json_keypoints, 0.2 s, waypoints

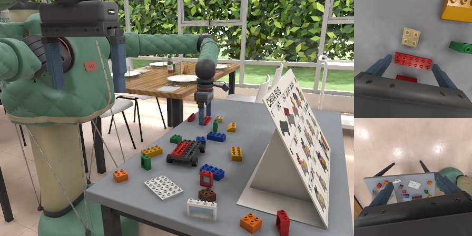R 598 -699 1065, 0 0 -100, -100 3 0, 107. L 637 51 760, 0 0 -100, -5 -100 0, 107. Base. Camera 874 -1083 1154, -29 90 -32, 95 30 -2
{"right": {"points": [598.6, -698.7, 1184.9, 661.8, -700.6, 1064.6, 534.5, -697.0, 1065.1]}, "left": {"points": [636.4, 50.6, 880.0, 633.8, -12.6, 759.9, 640.2, 114.2, 760.1]}, "base": [0.0, 0.0, 0.000]}

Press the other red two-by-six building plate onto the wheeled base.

{"right": {"points": [598.6, -698.5, 1184.9, 661.9, -700.5, 1064.7, 534.5, -696.9, 1065.2]}, "left": {"points": [635.8, 50.8, 880.3, 634.4, 2.6, 760.2, 639.3, 99.4, 760.4]}}
